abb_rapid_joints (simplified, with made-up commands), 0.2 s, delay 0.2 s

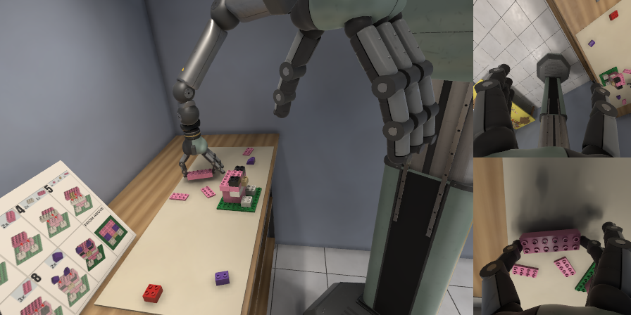R joints 62 87 -111 86 -41 1 -57, 291 -621 44, 0 0 -100, -84 55 0, 90, tips 0 -58 145, 23 84 142, 0 51 147, -23 87 141. L joints 132 19 -110 114 -69 34 -86, 441 50 452, 0 0 -100, 0 -100 0, 126, tips 0 76 145, 23 -74 147, 0 -74 147, -23 -74 147. Torso joints 886. Base. Camera 673 204 555, -50 -73 -46, -79 60 -11
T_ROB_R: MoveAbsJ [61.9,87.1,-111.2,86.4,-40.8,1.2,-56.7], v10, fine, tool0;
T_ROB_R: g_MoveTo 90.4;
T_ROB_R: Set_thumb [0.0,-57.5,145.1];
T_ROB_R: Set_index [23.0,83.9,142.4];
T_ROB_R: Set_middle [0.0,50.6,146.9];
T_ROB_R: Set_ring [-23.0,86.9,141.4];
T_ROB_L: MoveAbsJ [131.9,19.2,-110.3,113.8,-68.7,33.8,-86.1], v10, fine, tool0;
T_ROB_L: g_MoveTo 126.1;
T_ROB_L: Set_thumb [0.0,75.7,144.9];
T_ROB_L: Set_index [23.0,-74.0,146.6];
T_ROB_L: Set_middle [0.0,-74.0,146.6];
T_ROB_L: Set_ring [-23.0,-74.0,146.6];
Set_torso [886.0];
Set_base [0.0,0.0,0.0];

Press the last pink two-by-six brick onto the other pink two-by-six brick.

T_ROB_R: MoveAbsJ [66.2,94.9,-104.5,99.7,-52.3,-4.6,-66.0], v300, fine, tool0;
T_ROB_R: g_MoveTo 75.4;
T_ROB_R: Set_thumb [0.0,-46.8,146.4];
T_ROB_R: Set_index [23.0,78.9,144.4];
T_ROB_R: Set_middle [0.0,35.8,146.8];
T_ROB_R: Set_ring [-23.0,88.9,140.4];
T_ROB_L: MoveAbsJ [131.9,19.2,-110.4,113.7,-68.7,33.8,-86.2], v10, fine, tool0;
